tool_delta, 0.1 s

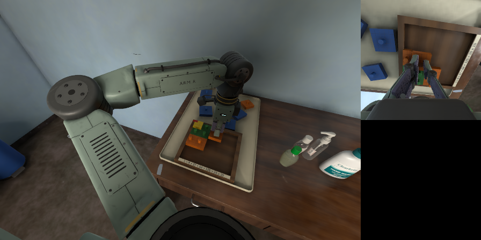R 137 442 365, 0 100 0, -26 0 -97, 11. Base. Camera 517, 0 73 69, 100 0 0

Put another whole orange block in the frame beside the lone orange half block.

R500499503500500500496 B500500500
